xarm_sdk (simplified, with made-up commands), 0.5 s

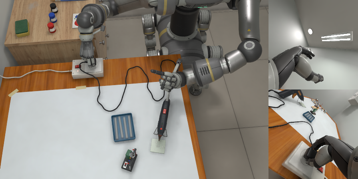R 427 -534 74, 0 -3 -100, 100 -2 0, 28, tips 12 18 104, 20 58 105, 5 59 105, -9 35 47, -19 35 42. L 680 -256 285, 0 -82 57, -82 -33 -47, 62, tips 13 -2 104, 20 -77 105, 6 -77 105, -8 -34 56, -18 -32 50. Camera 1249 -363 1116, -53 2 -85, 7 100 -3
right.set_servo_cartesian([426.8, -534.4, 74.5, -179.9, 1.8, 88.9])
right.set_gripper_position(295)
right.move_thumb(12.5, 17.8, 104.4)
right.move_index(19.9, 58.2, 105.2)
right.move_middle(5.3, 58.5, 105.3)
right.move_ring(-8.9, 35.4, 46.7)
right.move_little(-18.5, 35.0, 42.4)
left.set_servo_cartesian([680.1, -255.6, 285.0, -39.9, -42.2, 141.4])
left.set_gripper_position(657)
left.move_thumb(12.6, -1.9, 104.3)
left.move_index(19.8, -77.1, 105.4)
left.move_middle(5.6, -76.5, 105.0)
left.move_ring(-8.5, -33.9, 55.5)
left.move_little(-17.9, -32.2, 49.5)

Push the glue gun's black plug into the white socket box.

right.set_servo_cartesian([426.8, -534.5, 66.2, -179.8, 1.7, 88.9])
right.set_gripper_position(142)
right.move_thumb(16.7, 51.3, 90.9)
right.move_index(18.0, 41.5, 99.8)
right.move_middle(4.4, 41.6, 98.8)
right.move_ring(-8.6, 35.1, 47.0)
right.move_little(-18.1, 35.0, 42.8)
left.set_servo_cartesian([680.5, -256.0, 284.4, -39.9, -42.3, 141.4])
left.set_gripper_position(652)
left.move_thumb(12.8, -1.7, 104.0)
left.move_index(19.8, -77.2, 105.4)
left.move_middle(5.7, -76.3, 105.0)
left.move_ring(-8.5, -33.9, 55.7)
left.move_little(-17.7, -32.3, 49.6)
